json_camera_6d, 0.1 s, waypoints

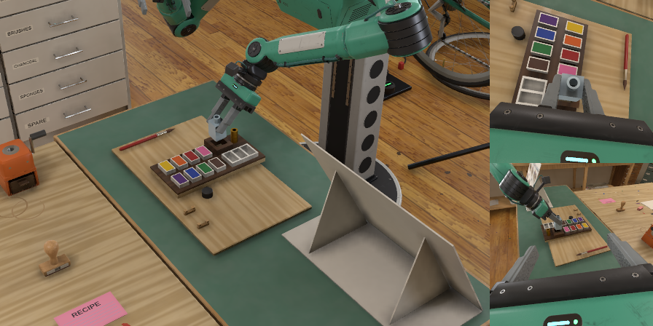R -210 -409 2045, 24 80 -55, -93 3 -36, 110. L -71 -97 1911, -57 80 19, -59 -55 58, 32. Camera 1975, 0 -80 -60
{"right": {"position": [-0.210, -0.409, 2.045], "rotation": [0.277, -0.599, -0.751, -0.931, 0.027, -0.365], "gripper": 0.110}, "left": {"position": [-0.071, -0.097, 1.911], "rotation": [-0.572, -0.218, -0.791, -0.594, -0.555, 0.583], "gripper": 0.032}}

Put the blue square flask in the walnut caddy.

{"right": {"position": [-0.210, -0.409, 2.045], "rotation": [0.277, -0.600, -0.751, -0.931, 0.027, -0.365], "gripper": 0.110}, "left": {"position": [-0.067, -0.095, 1.913], "rotation": [-0.576, -0.215, -0.789, -0.590, -0.559, 0.583], "gripper": 0.022}}
